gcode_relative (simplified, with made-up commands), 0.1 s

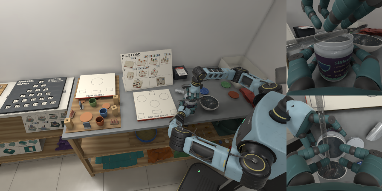R 443 -216 103, 0 0 -100, 68 -74 0, 20, tips 19 -18 109, 19 18 109, -19 18 109, -19 -18 109. L 436 -208 52, 2 -100 -9, -100 -2 0, 77, tips 19 45 131, 19 -48 131, -19 -48 131, -19 45 132. Base. Camera 263 621 918, 41 -57 -72, -80 -60 2

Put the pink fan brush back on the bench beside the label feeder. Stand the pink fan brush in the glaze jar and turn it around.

T1 G91 G1 X0.0 Y0.0 Z0.0 A0.0 B0.0 C0.0 S19.6
T2 G91 G1 X0.0 Y0.0 Z0.0 A0.0 B0.0 C0.0 S61.9
